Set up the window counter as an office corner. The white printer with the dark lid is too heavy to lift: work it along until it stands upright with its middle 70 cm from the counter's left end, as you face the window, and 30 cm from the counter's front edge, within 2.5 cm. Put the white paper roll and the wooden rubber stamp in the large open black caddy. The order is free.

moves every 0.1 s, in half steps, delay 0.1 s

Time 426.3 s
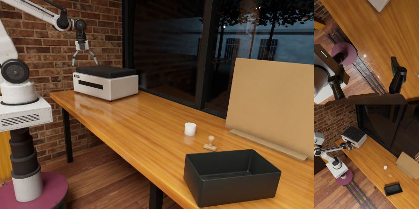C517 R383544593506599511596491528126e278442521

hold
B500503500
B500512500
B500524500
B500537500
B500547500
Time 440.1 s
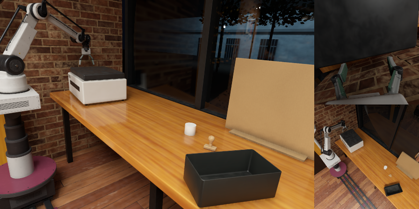C517 R325567763501600500416500446113e281460653

R490568502
R504546493502498501500
R512520484500498500500
R518502477500498500500
R521492479500498500500
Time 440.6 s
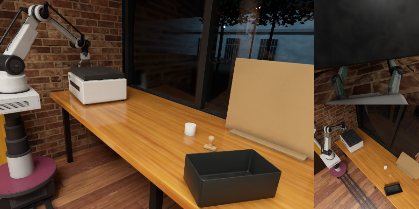C517 R324575762500600500417500444113e282461655

hold
R518492482
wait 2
R521490479
R525488477500496500500
R527488471
R531488468
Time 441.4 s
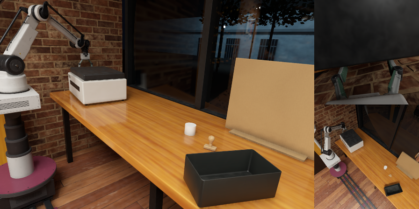C517 R324575762500600501417500444113e282461654

R529488468
R526490470
R526490470
R527490467
R529490463497494501500
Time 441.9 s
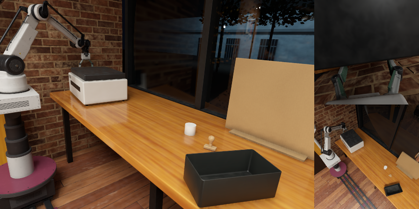C517 R327575759500600501417501444112e282460653

R530492461
R534492459
R533492460
R531490464
R529490463
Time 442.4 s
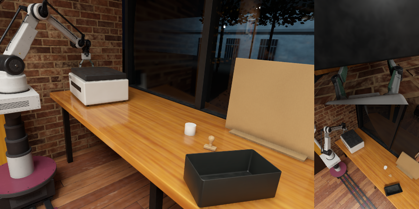C517 R329575755500600500418500443113e283459651

R531490459
R534492457
R536492453
R540492450500496500500
R544492446
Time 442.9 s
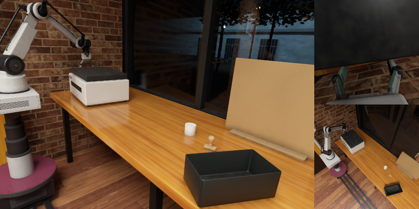C517 R330575753500600500418500442113e283458649

R547492445500496500500
R548494443
R542494451
R534492457
R534492458498496499500
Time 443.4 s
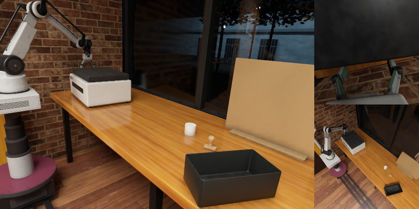C517 R335575746500600500419500442113e284456646

R532492458
R531492459
R531492459
R531492459
R532492458
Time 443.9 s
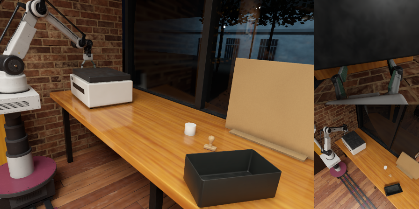C517 R338575742500600500419500441113e285455644

R536492453500496500500
R538494450
R542494447
R545494444
R538492454
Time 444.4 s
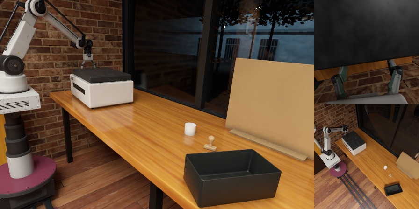C517 R341575737500600500420500440113e286454641

R531492459
R531492459
R532492458
R531492459500498500500
R531492459
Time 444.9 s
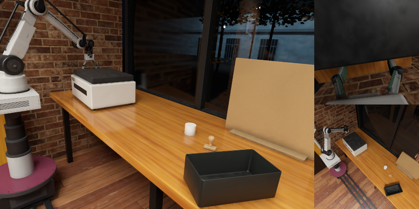C517 R344575732500600500420500440113e286453638

R531492459
R531492459
R532494458
R532494458
R532494458
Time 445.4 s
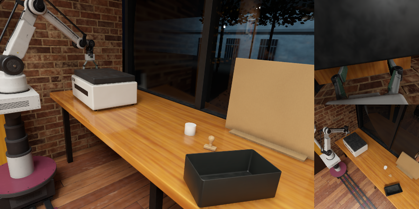C517 R347575727500600500421500439113e287452636

R532494458500498500500
R530492457
R529492459
R528492460
R526494466
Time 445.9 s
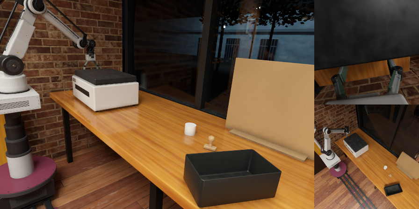C517 R350575722500600500421500439113e287451634

hold
hold
R520494477
R522494473
R525494468
R528494465
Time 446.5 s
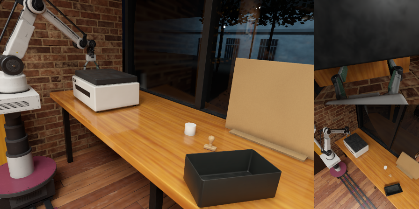C517 R351575721500600500421500438113e287451633

R529494463
R529494463
R527492467500500500500
R524494469
R527492468
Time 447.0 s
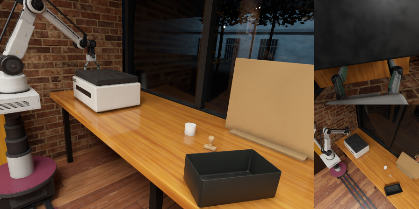C517 R353575718500600500422500438113e288450632

R529492463
R531494459
R529492463500498500500
R526492464
R529494463
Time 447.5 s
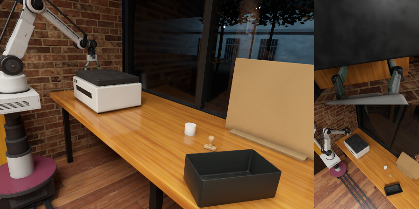C517 R356575714499600501422500438113e288450630

R531494459
R535494455
R537494451
R536494453
R535494455
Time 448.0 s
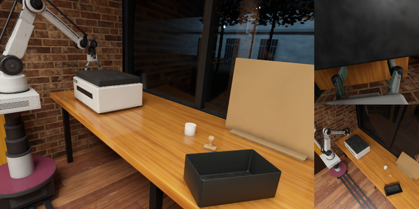C517 R357575711500600500422500437113e288449629

R541494453
R542494451500500500500
R535494455
R533494456
R532494458
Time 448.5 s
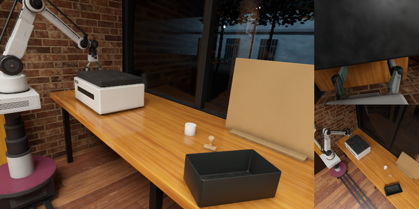C517 R361575705499600500423500437113e289449627

R531494459
R531494459501500498500
R529494459
R529492459
R529494459
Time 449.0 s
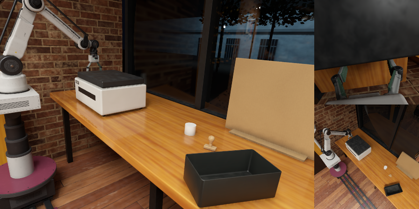C517 R364575701500600500423500436113e290449625

R531494459
R529494459
R531494459
R531494459
R531494459500502500500
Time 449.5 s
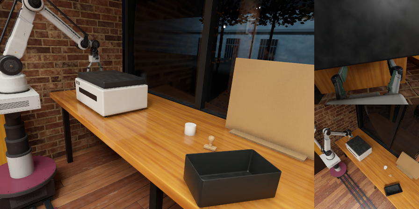C517 R367575696500600500424500435113e290448623

R531492459
R529492459
R529494459
R531494459
R531494459500502500500
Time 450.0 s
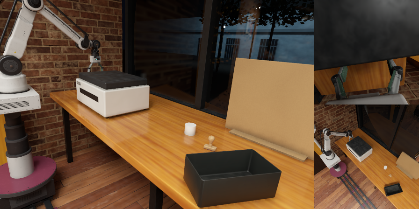C517 R370575691499600500424500435113e291448622

R530494461
R525494468
hold
hold
hold
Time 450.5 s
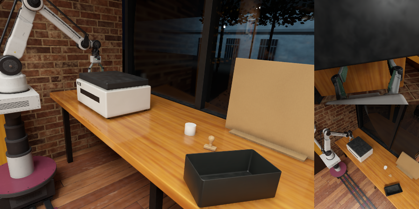C517 R372575688499600500425499434113e291448621

hold
R504494497500502500493
R489488513500500500500
R485452517
R487418514501496498500
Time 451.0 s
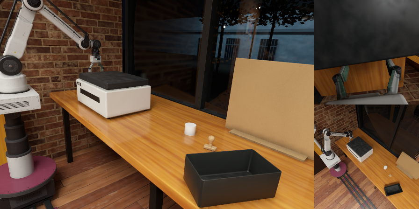C517 R371572689499600500425499434106e290447620

R504410502503476488500
R527424486505456480500
R543448476505438471500
R551466469502430468503
R553476468500426464500
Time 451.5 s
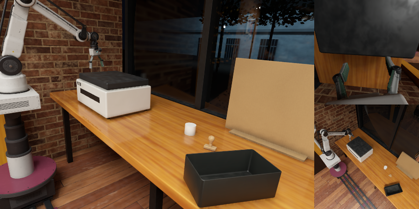C517 R376558687512599504449510415108e281443612

R554482466496426462500
R553482468492428461500
R553482468489428459500
R552482470485432457500
R550484471484436459500
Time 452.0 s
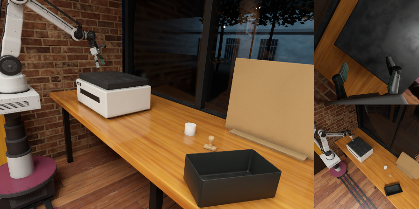C517 R387554680535593511503511401109e276441606

R539486475485448466500
R529490481488460474500
R519494489493476483500
hold
hold
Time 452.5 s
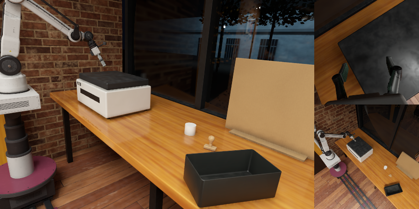C517 R393552677547587515530500405109e273440604

hold
hold
B500498500
B500495500
R501500498 B500490500
B500484500
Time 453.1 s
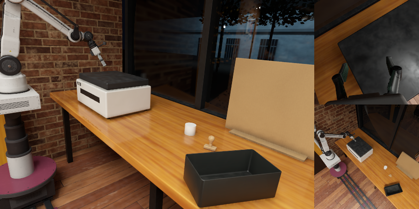C517 R394552675548586515531500405109e275440602

B500479500
B500474500
B500469500
B500465500
B500460500
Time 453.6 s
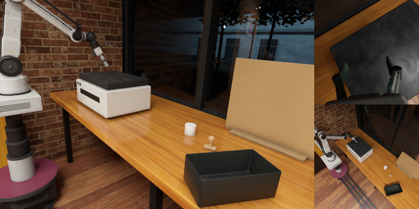C517 R403552665548587515531500405109e284440591

B500456500
B500452500
B500448499
B501444500
B501441500
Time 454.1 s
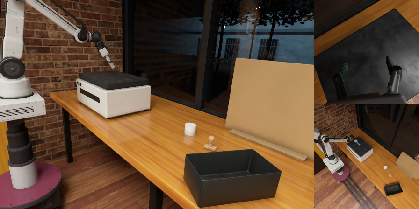C517 R420552645548586515530500405109e302440570

B500438500
B500435500
B500433500
B500431499
B500429499
